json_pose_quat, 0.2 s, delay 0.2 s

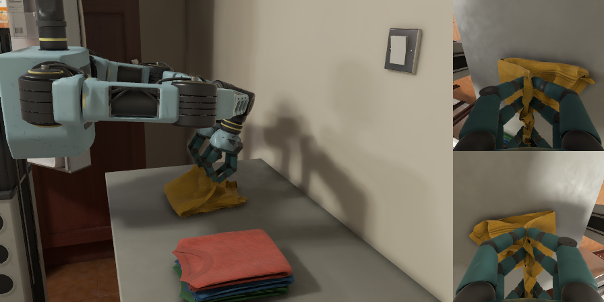R 441 -10 880, -31 -2 -95, -94 -15 31, 0, tips 19 -10 128, 19 6 128, -19 8 129, -19 -8 128. L 424 107 881, -31 -7 -95, 94 14 -31, 1, tips 19 10 128, 19 -7 128, -19 -10 129, -19 7 128. Base. Camera 233 -1050 1292, 22 93 -30, 98 -22 2
{"right": {"position": [0.441, -0.010, 0.880], "rotation": [0.113, 0.751, -0.641, -0.113], "gripper": 0.000, "thumb": [0.019, -0.010, 0.128], "index": [0.019, 0.006, 0.128], "middle": [-0.019, 0.008, 0.129], "ring": [-0.019, -0.008, 0.128]}, "left": {"position": [0.424, 0.107, 0.881], "rotation": [0.095, -0.641, -0.750, 0.128], "gripper": 0.001, "thumb": [0.019, 0.010, 0.128], "index": [0.019, -0.007, 0.128], "middle": [-0.019, -0.010, 0.129], "ring": [-0.019, 0.007, 0.128]}, "base": [0.000, 0.000, 0.000]}

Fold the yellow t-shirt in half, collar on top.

{"right": {"position": [0.443, -0.010, 0.878], "rotation": [0.114, 0.751, -0.641, -0.113], "thumb": [0.019, 0.007, 0.120], "index": [0.019, -0.017, 0.113], "middle": [-0.019, -0.018, 0.112], "ring": [-0.019, 0.017, 0.112]}, "left": {"position": [0.426, 0.107, 0.878], "rotation": [0.094, -0.641, -0.750, 0.129], "gripper": 0.000, "thumb": [0.019, -0.006, 0.120], "index": [0.019, 0.017, 0.113], "middle": [-0.019, 0.016, 0.112], "ring": [-0.019, -0.017, 0.113]}}
